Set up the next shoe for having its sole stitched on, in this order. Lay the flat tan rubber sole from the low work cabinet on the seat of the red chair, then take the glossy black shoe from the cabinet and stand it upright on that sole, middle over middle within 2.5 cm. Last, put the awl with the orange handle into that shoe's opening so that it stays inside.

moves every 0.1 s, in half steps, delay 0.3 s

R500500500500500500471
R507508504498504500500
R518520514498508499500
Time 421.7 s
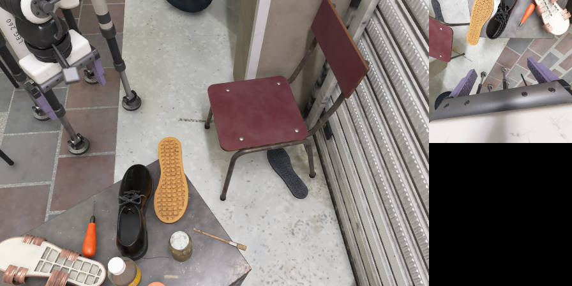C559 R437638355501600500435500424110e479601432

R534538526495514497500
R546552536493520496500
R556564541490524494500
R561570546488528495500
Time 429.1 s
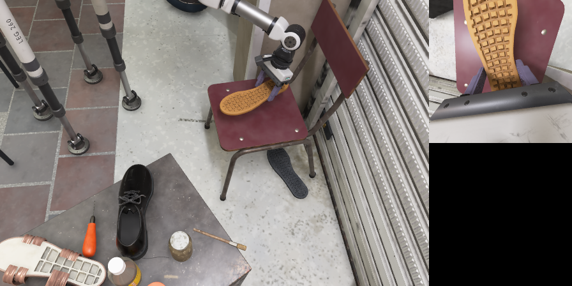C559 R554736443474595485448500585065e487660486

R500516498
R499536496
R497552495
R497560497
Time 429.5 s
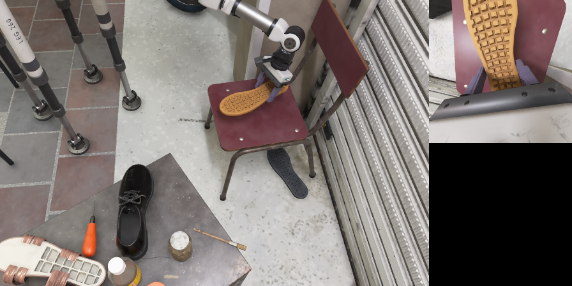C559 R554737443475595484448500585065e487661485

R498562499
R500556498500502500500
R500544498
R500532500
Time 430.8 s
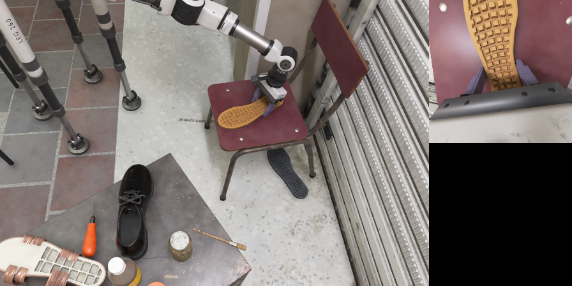C559 R553757442474595485449500586065e486670473

hold
hold
hold
hold
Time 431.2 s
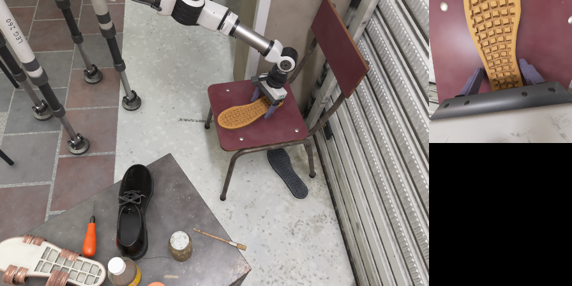C559 R553757441474595485449500586079e486670472

R499488504
R497462505
R498426499
R494406493500498500500
R485396483498494500500
R472396470498488500500
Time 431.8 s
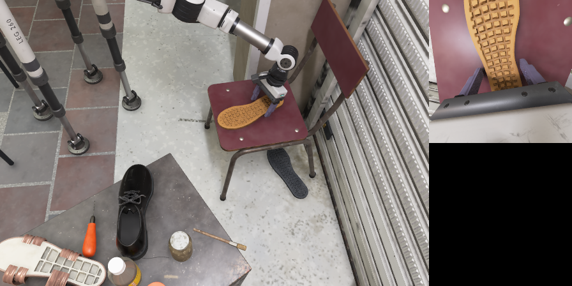C559 R553751442474595485449500586080e486667480

R460402457499482502500
R451412446499478502500
R443422438499476502500e489482538
R437428432498476500500
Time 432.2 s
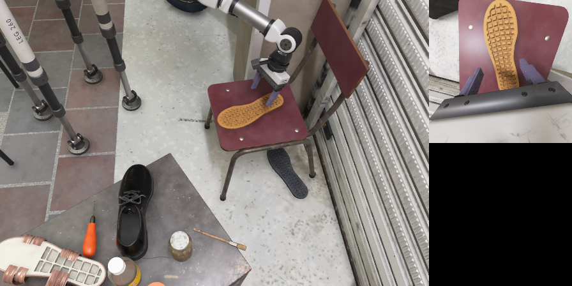C559 R549730437476596483443500582080e485658493

R432436429499476502500
R432442427499476502500
R429450423499476502500
R426454422496478501511
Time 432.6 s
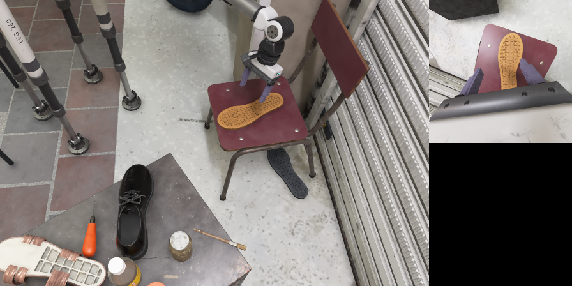C559 R537714424479595479430501571080e484653499

R426456422496478501500
R426458422499476502500
R426462422499476502500
R426464420499476502500
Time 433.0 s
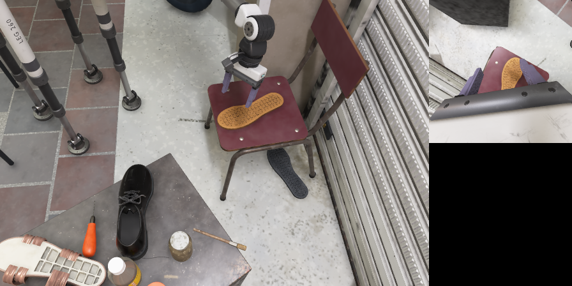C559 R521703408483595474419501559080e484650499

R424466420499476502500
R424470420498478500500
R424476420498478500500e517488446
R423478419498476500500
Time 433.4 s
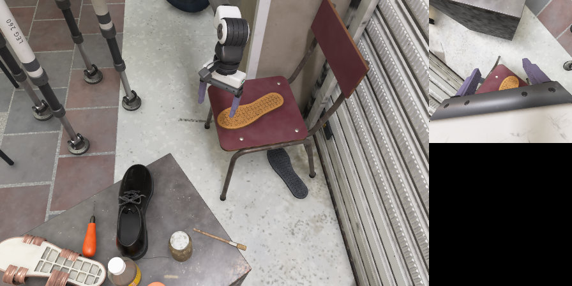C559 R506695391487595471410501543091e487645493

R421482419499476502500
R421486419499476502500
R421492417498476500500
R421498417500476500500
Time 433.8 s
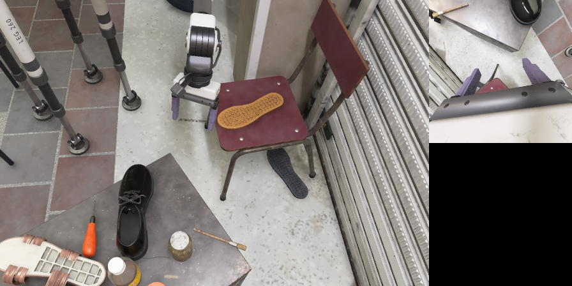C559 R490690374492595468404501527091e491642480

R421502417500478502500
R423504419499478502500
R425510418498476500500e490500397
R430516419498476500500
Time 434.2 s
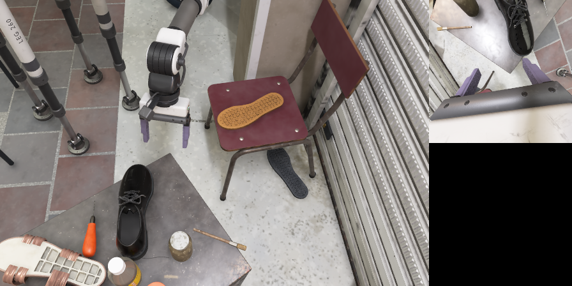C559 R473688356497594467401501510091e493638461

R443524432498480500500
R463526452498486500500
R482522471500492500500
R495512487500496500500
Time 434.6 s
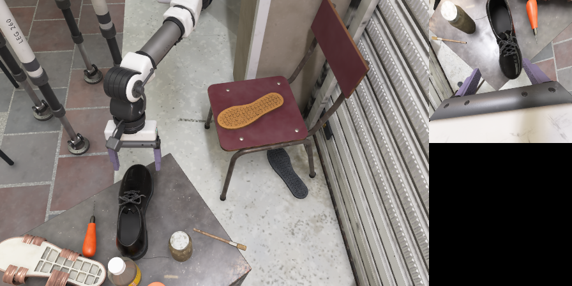C559 R458691338502594466400500493091e490638440

R500504498
hold
hold
hold
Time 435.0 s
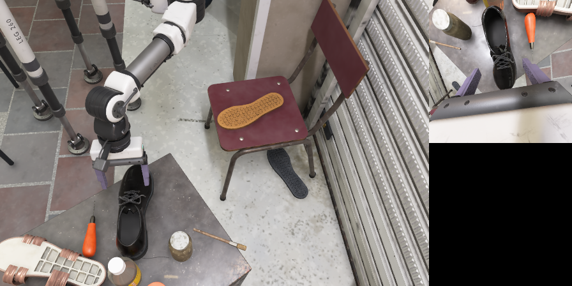C559 R454695333504594466401500488091e489639435

R501516496
R501534487
R501554481
R502566477
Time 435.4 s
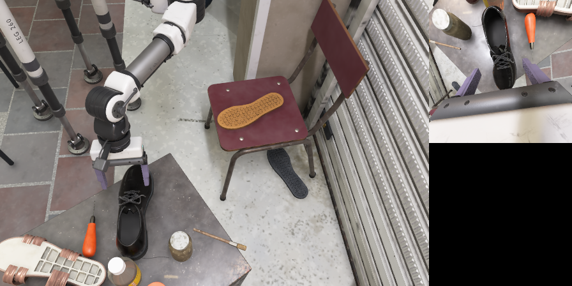C559 R454695333504594466401500488091e489639435

R502574475
R501576473
R502572475
R502564477
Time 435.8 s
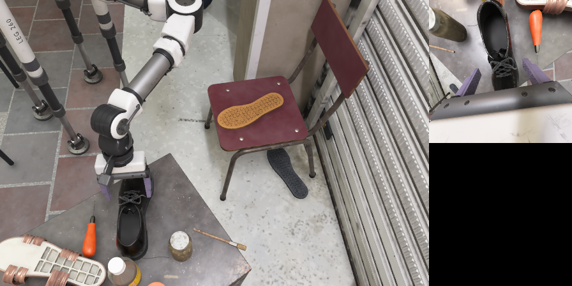C559 R455709328504594467401500488091e487646431

R504548483
R501534487
R500520494
R499510496
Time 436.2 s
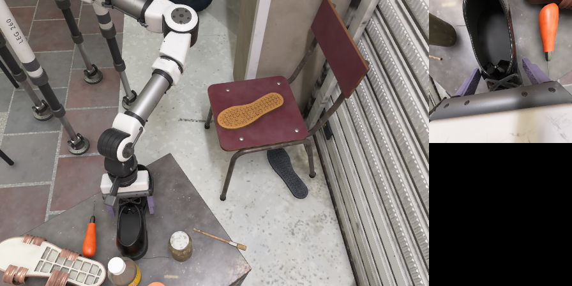C559 R455723323504594467401500488091e484653427

R500502498
R500500500
hold
hold
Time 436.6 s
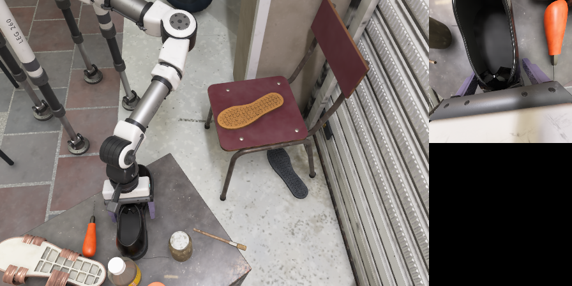C559 R455726322504594466401500488091e483655426

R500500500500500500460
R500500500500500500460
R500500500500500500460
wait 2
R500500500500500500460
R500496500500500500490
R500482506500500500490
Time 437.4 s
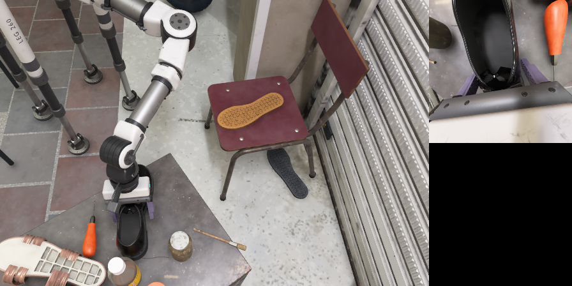C559 R455726322504594466401500488077e483655426

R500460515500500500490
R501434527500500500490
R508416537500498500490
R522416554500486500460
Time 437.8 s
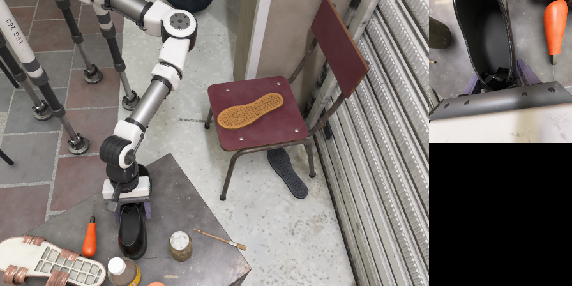C559 R455723323504594466401500488069e484653427

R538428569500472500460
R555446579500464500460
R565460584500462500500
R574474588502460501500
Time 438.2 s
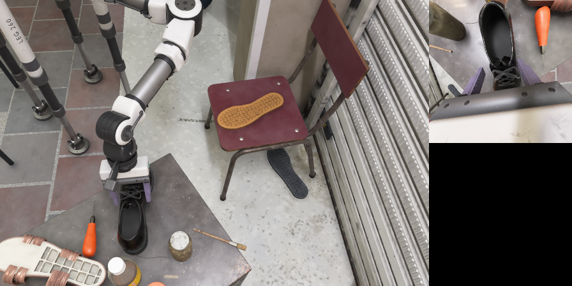C559 R458707333507594466402500481071e489644438

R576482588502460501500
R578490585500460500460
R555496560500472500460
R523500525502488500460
